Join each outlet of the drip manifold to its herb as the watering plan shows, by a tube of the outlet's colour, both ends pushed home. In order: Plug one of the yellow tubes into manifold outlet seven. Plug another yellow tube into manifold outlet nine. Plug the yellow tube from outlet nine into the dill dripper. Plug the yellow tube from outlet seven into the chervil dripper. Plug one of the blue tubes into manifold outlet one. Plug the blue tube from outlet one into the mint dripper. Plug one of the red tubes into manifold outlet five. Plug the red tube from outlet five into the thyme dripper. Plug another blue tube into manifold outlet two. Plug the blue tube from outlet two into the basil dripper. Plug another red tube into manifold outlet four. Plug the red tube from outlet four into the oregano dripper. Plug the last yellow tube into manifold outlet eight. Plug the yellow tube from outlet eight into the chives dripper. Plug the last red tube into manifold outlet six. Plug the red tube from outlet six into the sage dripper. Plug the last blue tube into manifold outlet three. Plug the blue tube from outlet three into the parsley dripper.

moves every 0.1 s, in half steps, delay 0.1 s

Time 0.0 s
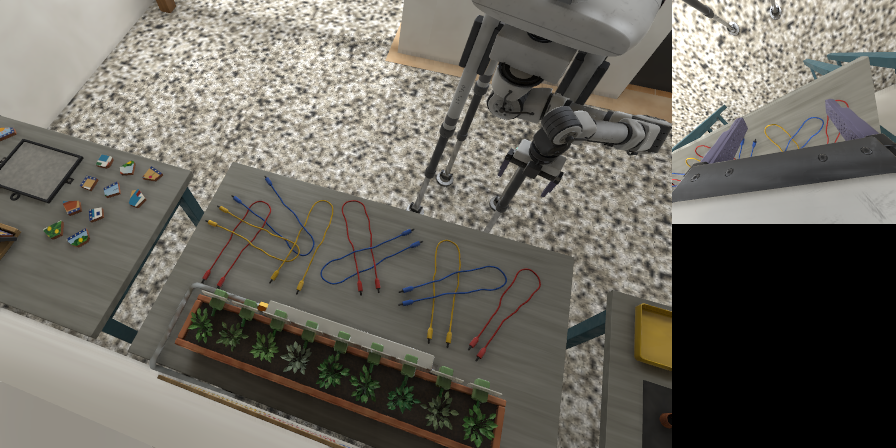C563 R619741401500600501583500444110e698722424

hold
B501499501
B504495503
B508489505
B511483508
B515478511
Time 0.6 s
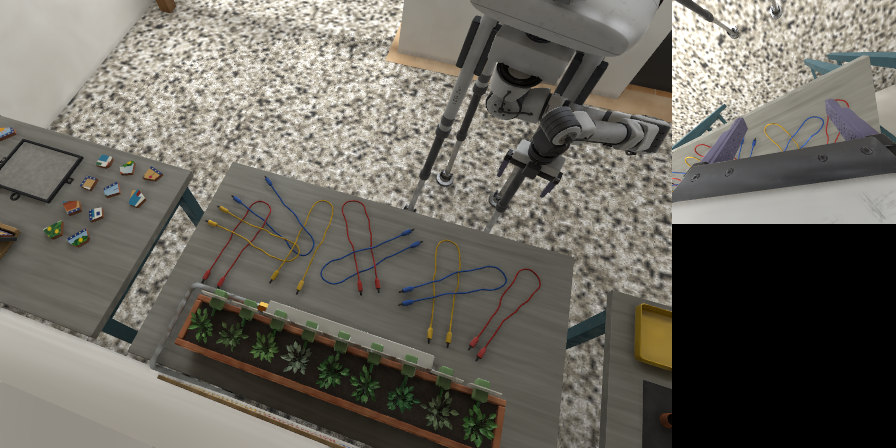C563 R617741400500600501583500444110e694722424

B519474513
B522471515
B524467517
B526464519
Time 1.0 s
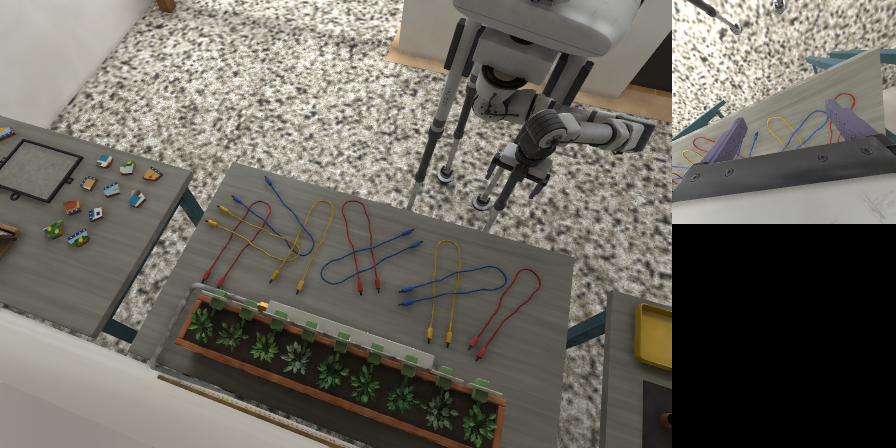C563 R608741398500600501585500448110e683722425

B528461521
B530459521
B531458522
B531458522
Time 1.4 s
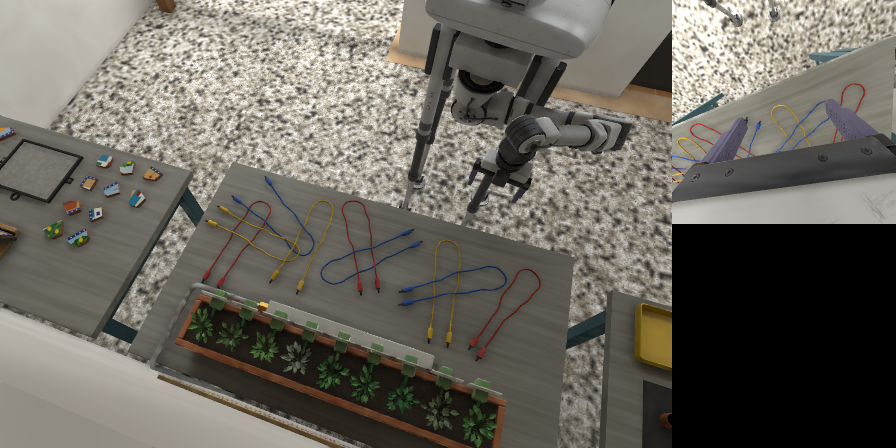C563 R593741394500600501589500454110e668722426

B530459522
B530460521
B529461520
B527463519
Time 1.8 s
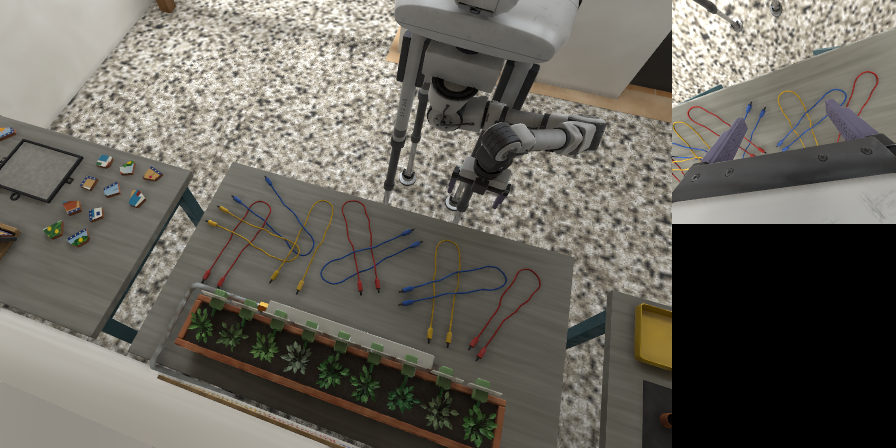C563 R581741389500600501591500459110e652722426

B524466518
B522470516
B519474513
B516478511
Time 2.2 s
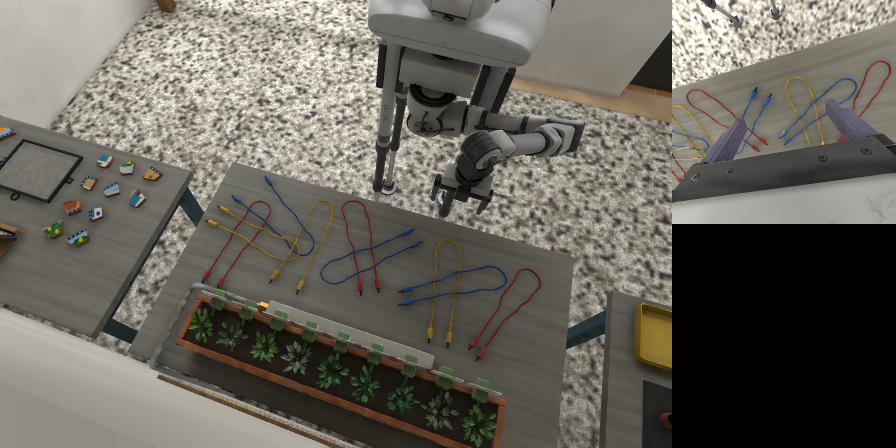C563 R571741385500600501593500464110e641722425

B512483509
B508488506
B504493503
hold
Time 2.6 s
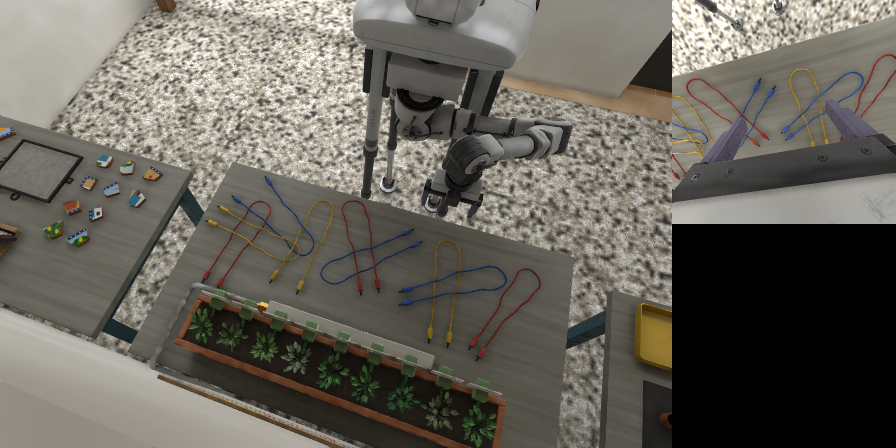C563 R566741383500600501594500466110e636722424

hold
hold
hold
hold
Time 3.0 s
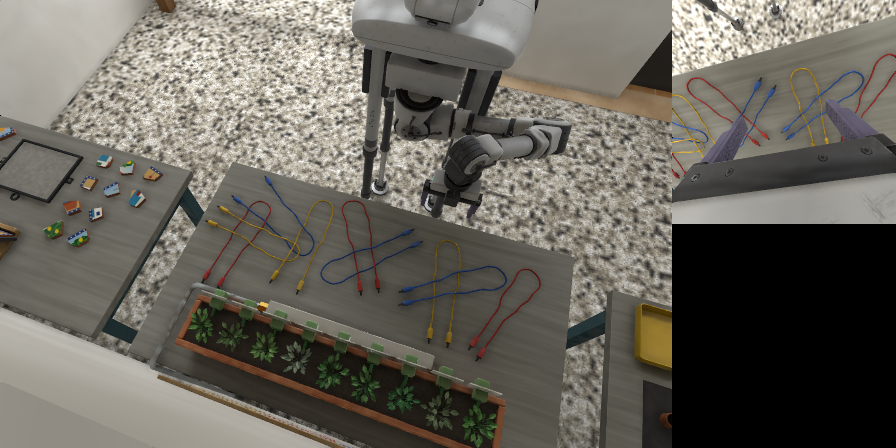C563 R566741383500600501594500466110e636722424

R499504494500492500491e502480514
R500508487497482500469e501456531
R499514479494468501500e500442543
R498520470493454502460e497448536
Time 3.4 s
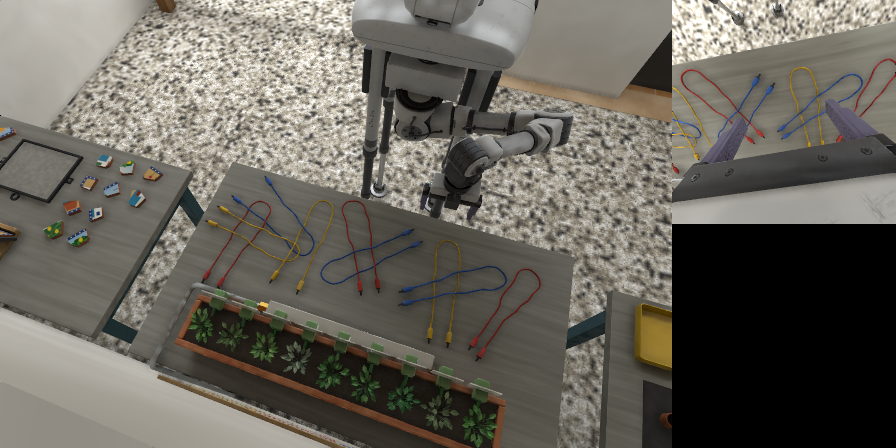C563 R565743380500600499598500479096e636714430

R498526460492440507460e496466522
R497528452491430508460e495478509
R497530449490422510500e493482502
R496530446491420511481e493480499
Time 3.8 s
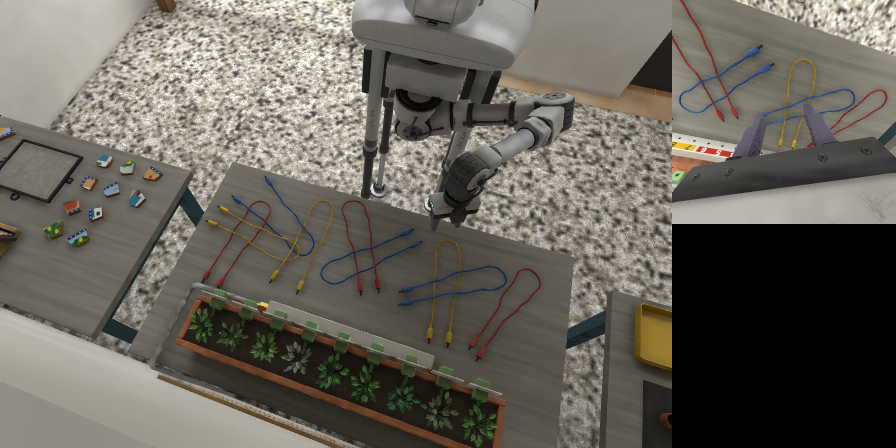C563 R565749370497600492595505530041e634708432

R496528446492418514500e495494491
R495528445492418514496e500518477
R493528447492418517500e499516479
R495528448492418517500
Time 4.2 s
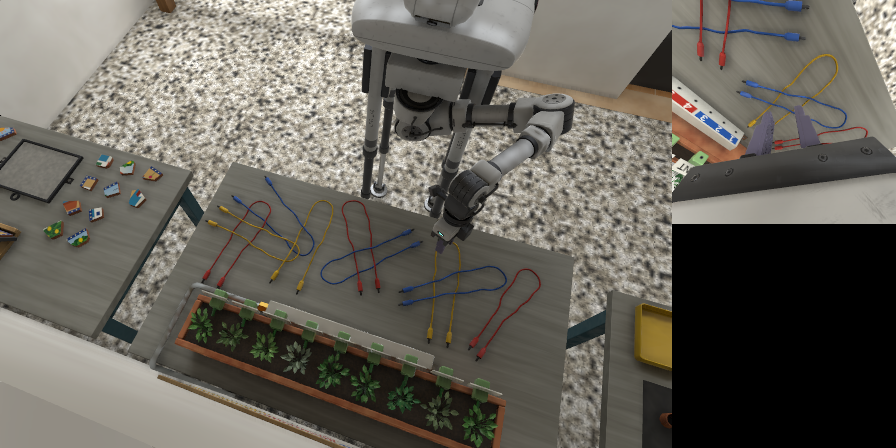C563 R564756359494599485560516579030e633708429

R497526449492420519500
R495526448493420522500
R496528446494420523500
R496530446496420525500
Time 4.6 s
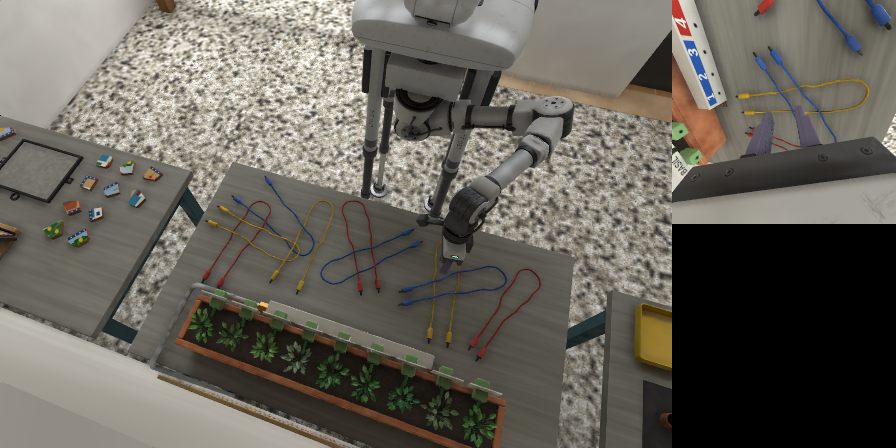C563 R563762347491597476501524597030e632707426

R495532445496420528500
R495536445496420528500
R496542444495422529500
R496548444497424530500
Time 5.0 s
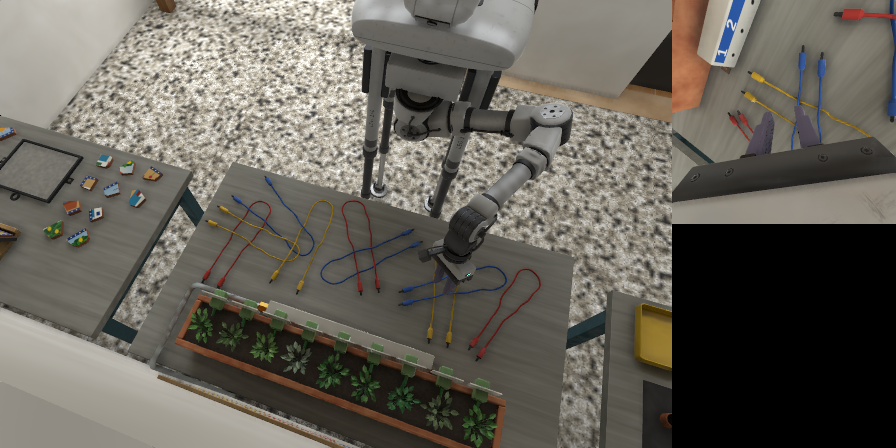C563 R562771334488594467436518575030e630709420

R494556442498424532500
R494558442498428532500
R494548455498446526500
R497534472499466517500
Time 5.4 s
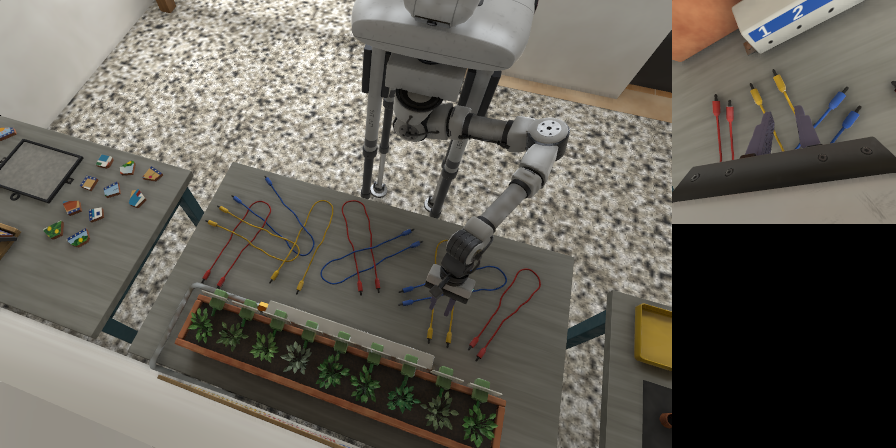C563 R561781323486591461408503540030e628715413

R498518486498484509500
hold
R500500500500500500500
hold
